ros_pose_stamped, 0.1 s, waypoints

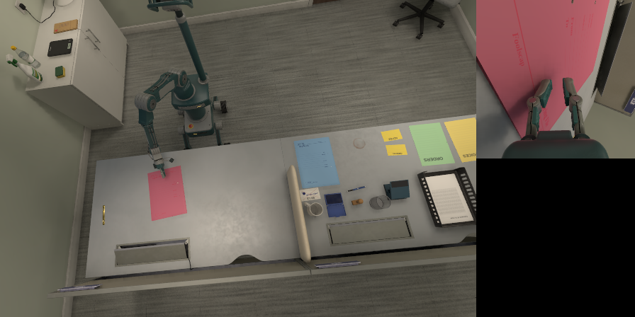R 653 -191 774, 82 10 -57, 57 6 82, 19. Base. Camera 1074 434 2302, -30 -5 -95, 10 99 -9
pose: {position: {x: 0.6530, y: -0.1906, z: 0.7740}, orientation: {x: 0.590, y: 0.661, z: 0.347, w: 0.308}}
gripper: {position: 0.0186}
base: {forward: 0.0000, left: 0.0000, turn_left: 0.000}

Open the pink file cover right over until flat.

pose: {position: {x: 0.5894, y: -0.1979, z: 0.7734}, orientation: {x: 0.587, y: 0.657, z: 0.355, w: 0.314}}
gripper: {position: 0.0184}
base: {forward: 0.0000, left: -0.0007, turn_left: 0.000}
